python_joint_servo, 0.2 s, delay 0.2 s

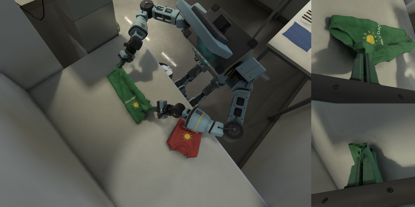R joints 107 65 -82 115 47 -62 -32, 599 -332 75, 65 -1 -76, -76 -1 -65, 3. L joints 118 43 -101 108 57 -28 -110, 590 61 74, 49 -64 -60, -39 -77 50, 2. Torso joints 313. Base. Camera 855 373 1117, -28 -29 -92, -83 55 8
right.servo_j([1.871, 1.143, -1.431, 2.000, 0.822, -1.085, -0.552])
right.gripper.move(0.003)
left.servo_j([2.062, 0.746, -1.757, 1.887, 0.992, -0.483, -1.924])
left.gripper.move(0.002)
torso.move(0.313)
base.move(0.000, 0.000, 0.000)

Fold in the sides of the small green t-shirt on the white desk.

right.servo_j([1.762, 1.216, -1.454, 2.113, 0.605, -1.015, -0.406])
right.gripper.move(0.000)
left.servo_j([2.010, 0.758, -1.752, 1.968, 0.856, -0.561, -1.798])
left.gripper.move(0.001)
